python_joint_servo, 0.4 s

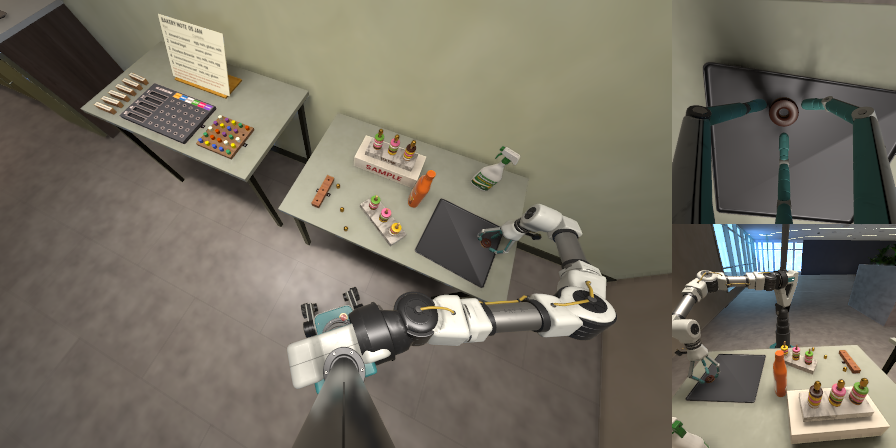R joints 76 110 -99 69 -72 66 24, 212 -794 30, 0 0 -100, -34 94 0, 56, tips 0 -35 199, 30 17 199, -30 17 200. Torso joints 265. Base. Camera 125 -30 1039, 35 -10 -93, -29 -96 -1
arm.servo_j([1.330, 1.922, -1.732, 1.197, -1.264, 1.156, 0.425])
arm.gripper.move(0.056)
arm.move_thumb(0.000, -0.035, 0.199)
arm.move_index(0.030, 0.017, 0.199)
arm.move_middle(-0.030, 0.017, 0.200)
torso.move(0.265)
base.move(0.000, 0.000, 0.000)

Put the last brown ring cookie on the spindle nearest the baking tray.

arm.servo_j([1.329, 1.910, -1.768, 1.191, -1.247, 1.123, 0.420])
arm.gripper.move(0.042)
arm.move_thumb(0.000, -0.028, 0.199)
arm.move_index(0.023, 0.014, 0.199)
arm.move_middle(-0.023, 0.013, 0.200)
